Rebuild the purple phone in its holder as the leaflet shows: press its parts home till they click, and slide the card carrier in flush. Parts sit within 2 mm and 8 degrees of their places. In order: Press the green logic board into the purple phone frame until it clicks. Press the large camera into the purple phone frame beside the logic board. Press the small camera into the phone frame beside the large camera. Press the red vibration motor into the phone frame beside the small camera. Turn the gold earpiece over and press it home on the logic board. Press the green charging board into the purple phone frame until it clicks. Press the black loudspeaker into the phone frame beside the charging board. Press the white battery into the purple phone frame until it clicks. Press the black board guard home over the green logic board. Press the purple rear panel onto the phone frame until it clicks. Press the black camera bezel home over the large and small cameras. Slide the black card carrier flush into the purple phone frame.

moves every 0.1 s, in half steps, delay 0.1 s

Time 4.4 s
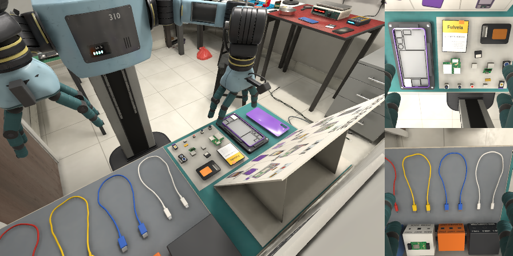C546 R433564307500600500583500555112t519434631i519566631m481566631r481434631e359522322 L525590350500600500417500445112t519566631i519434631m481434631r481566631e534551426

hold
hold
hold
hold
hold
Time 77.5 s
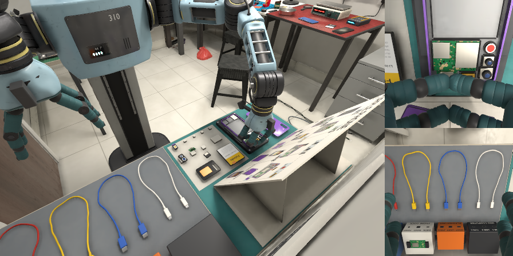C546 R434564307500600500583500556112t519434631i519566631m481566631r481434631e359522321 L543626350507599490584500555000t519507609i519493609m481493609r481507609e535544428

L369492492474502485500
L368494492474502485500t500502500i500497500
L368498492476502488500i500499500
L372502491476502488500e492530472
Re502500500 L378508492476502488500t500499500i500501500e495582481
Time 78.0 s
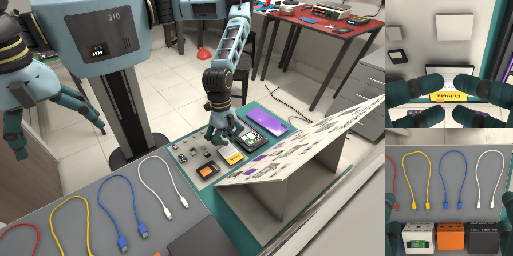C546 R434564307500600500583500556112t519434631i519566631m481566631r481434631e360522321 L517625348518594472584500554007t519512609i519488609m481489609r481511609e534543427

L392510492476502488500e492636497
L410510493478500488500e483656505
L440514498481500491500e478632510
L465518500485498493500e480594513
L484516501e486554510
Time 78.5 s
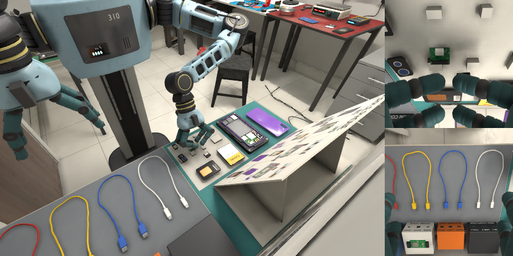C546 R434564307500600500583500556112t519434631i519566631m481566631r481434631e359522321 L497627345525587458585501552006t519511609i519489609m481488609r481512609e531568427

L494510501494500497500
L498504502
hold
hold
L502508502
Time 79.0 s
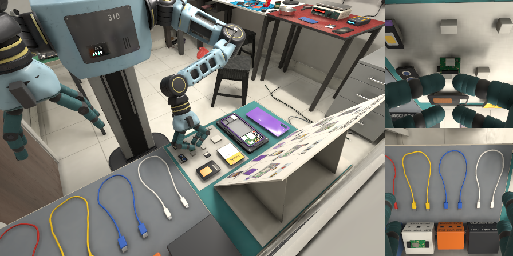C546 R434564307500600500583500556112t519434631i519566631m481566631r481434631e360522321 L495629345527586456585501553006t519511609i519489609m481488609r481512609e530572428

L502514502
L502518502
L500518502500498500500
L500514502
L500510502
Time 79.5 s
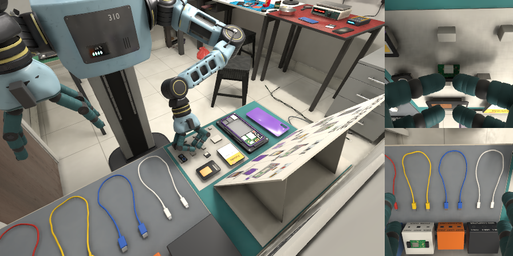C546 R434564307500600500583500556112t519434631i519566631m481566631r481434631e359522321 L496632345527586456585501553006t519511609i519489609m481488609r481512609e530573428

hold
hold
hold
Lt500495500i500505500m500505500r500495500
hold
Li500505500m500505500r500495500
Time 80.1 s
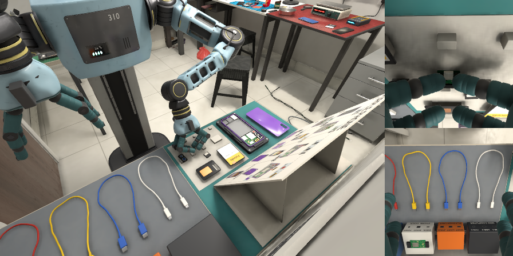C546 R434564307500600500583500556112t519434631i519566631m481566631r481434631e359522321 L496633345527586456585501553001t519508609i519491609m481490609r481510609e530573428

Lt500500501i500501500
Lt500498498i500503497m500502498r500498498
Lt500496497i500506495m500504496r500496496
Lt500495496i500507494m500505495r500494495
Lr500495496
Li500508494m500505496
Lm500505497r500495497
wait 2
L500494500
L500486500
L498480500
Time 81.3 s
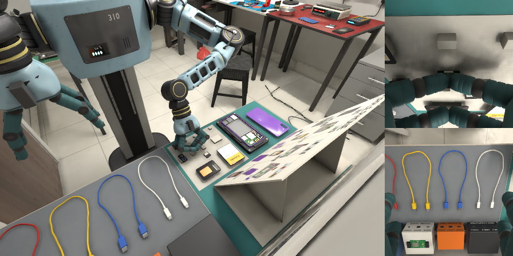C546 R434564307500600500583500556112t519434631i519566631m481566631r481434631e359522321 L496633345527586456585501553000t519507609i519492609m481494608r481506608e530573428

L499476504
L509476510506500503500
L523474522511500506500
L544476540517498509500
L561480557520498512500
